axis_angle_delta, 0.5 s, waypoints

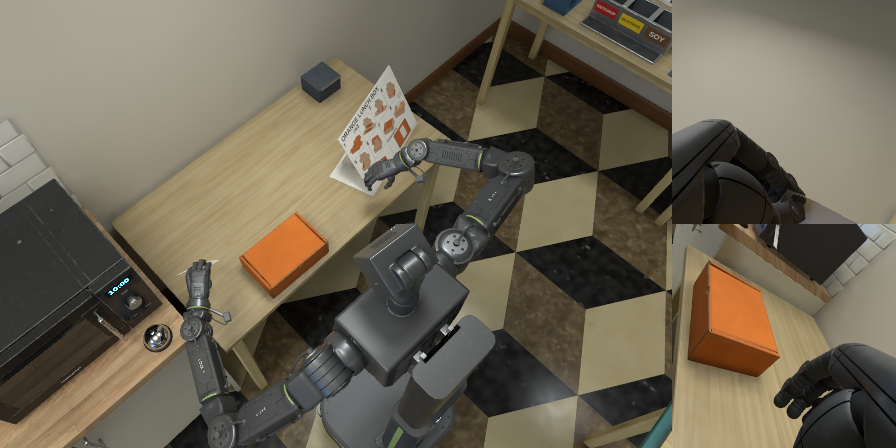R 439 -342 983, 10 14 -98, 56 81 18, 40, tips 13 13 104, 17 66 105, 3 66 105, -11 66 102, -23 68 92. L 573 229 1022, 63 -54 -56, -43 36 -83, 0, tips 13 -37 103, 18 -44 106, 4 -44 104, -10 -43 101, -23 -42 92. Base. Camera -175 379 2437, 37 -32 -87, -68 -73 -2

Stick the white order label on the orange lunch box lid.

right position: 0.1 -0.2 -0.1; rotation: 0.58 0.81 0.08 0.1; gripper: 4.1; thumb: 0.0 0.0 0.0; index: 0.0 0.0 0.0; middle: 0.0 0.0 0.0; ring: 0.0 0.0 0.0; little: 0.0 0.0 0.0
left position: 0.1 -0.1 0.0; rotation: 0.82 0.57 -0.02 0.2; thumb: -0.2 -1.8 -0.8; index: -0.2 1.7 -0.8; middle: 0.0 0.4 -0.2; ring: 0.1 0.3 -0.2; little: 0.0 0.0 0.0
base: 0.1 0.0 0.0
